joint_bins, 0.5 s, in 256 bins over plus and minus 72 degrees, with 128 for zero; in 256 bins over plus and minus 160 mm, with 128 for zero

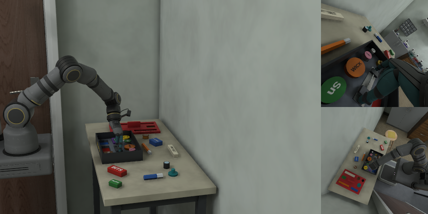R joints 8 44 38 98 121 -79 -35, 463 60 30, -3 1 -100, 1 -100 -1, 52, tips 13 -4 104, 13 82 105, 5 38 52. Torso joints 510. Base. Camera 222 -1632 703, 24 93 -28, 97 -24 1

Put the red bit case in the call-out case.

133 122 130 130 130 127 119 179 128 126 128 128 132 128 128 127 131 128 128 128 128
